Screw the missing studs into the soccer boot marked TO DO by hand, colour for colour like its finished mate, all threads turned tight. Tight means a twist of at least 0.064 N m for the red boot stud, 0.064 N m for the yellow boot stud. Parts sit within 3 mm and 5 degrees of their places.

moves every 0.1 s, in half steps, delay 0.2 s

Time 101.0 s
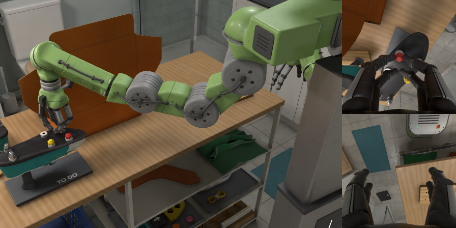C536 R629719609500600500412500453126t518426647i518574647m482574647r482426647e635680536 L408699501496600496573500431013t518515647i518486646m482493644r482507644e483655487

L498506517500624500500
L500506517500624500500
L505506518500624500500
L508506518500624500500
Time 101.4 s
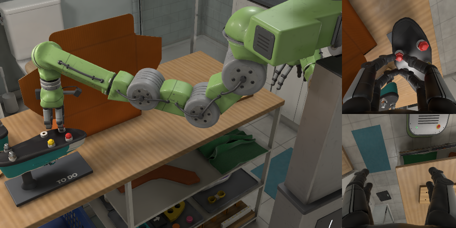C536 R629719608500600500412500453126t518426647i518574647m482574647r482426647e635680536 L406699505493600501494500400013t518515647i518486646m482494643r482506643e484652487

L510504515501624501500e503498500
L515504514501624501500e503506500
L517506511501626501500e500508500
L519506507500626500500e500502500
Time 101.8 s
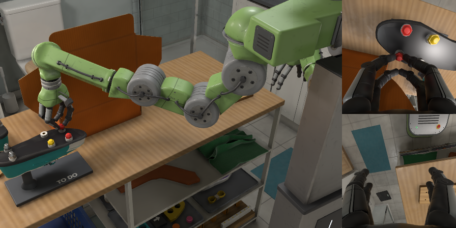C536 R629719608500600500412500453126t518426647i518574647m482574647r482426647e635680536 L408699508496600505419500441013t519514646i518485646m482494643r482506643e484650487

L520506502501624499500e500500500
L520506499501624499500m500503499r500497499e500500500
L520506494501624499500e500502500
L520504491500624500500t500492497i500512496e501504501
